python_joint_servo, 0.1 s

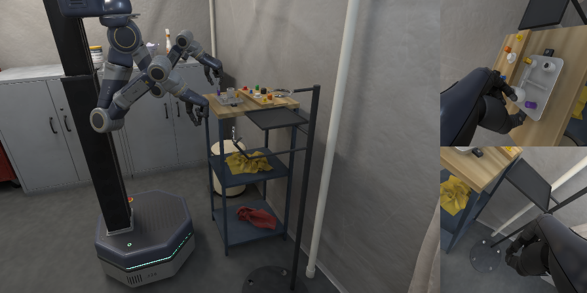R joints -4 -19 48 138 37 -91 -26, 287 -312 873, 0 0 -100, 100 0 0, 0, tips 14 38 124, 18 49 125, 6 44 68, -10 41 61, -21 40 55. L joints -13 27 -25 113 -4 -98 -1, 452 10 933, 18 18 -97, -84 55 -5, 11, tips 15 -28 125, 15 -65 125, 6 -44 74, -10 -40 66, -21 -39 60. Torso joints 555. Base. Camera 102 -1210 1231, 25 86 -45, 95 -30 -4
right.servo_j([-0.072, -0.337, 0.844, 2.414, 0.637, -1.593, -0.461])
right.gripper.move(0.000)
right.move_thumb(0.014, 0.038, 0.124)
right.move_index(0.018, 0.049, 0.125)
right.move_middle(0.006, 0.044, 0.068)
right.move_ring(-0.010, 0.041, 0.061)
right.move_little(-0.021, 0.040, 0.055)
left.servo_j([-0.222, 0.475, -0.429, 1.969, -0.072, -1.716, -0.016])
left.gripper.move(0.011)
left.move_thumb(0.015, -0.028, 0.125)
left.move_index(0.015, -0.065, 0.125)
left.move_middle(0.006, -0.044, 0.074)
left.move_ring(-0.010, -0.040, 0.066)
left.move_little(-0.021, -0.039, 0.060)
torso.move(0.555)
base.move(0.000, 0.000, 0.000)

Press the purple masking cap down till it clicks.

right.move_thumb(0.014, 0.041, 0.123)
right.move_index(0.018, 0.050, 0.125)
right.move_ring(-0.010, 0.040, 0.061)
right.move_little(-0.021, 0.040, 0.056)
left.servo_j([-0.202, 0.468, -0.351, 1.968, 0.040, -1.738, 0.038])
left.gripper.move(0.012)
left.move_thumb(0.016, -0.028, 0.124)
left.move_index(0.015, -0.066, 0.125)
left.move_ring(-0.010, -0.040, 0.065)
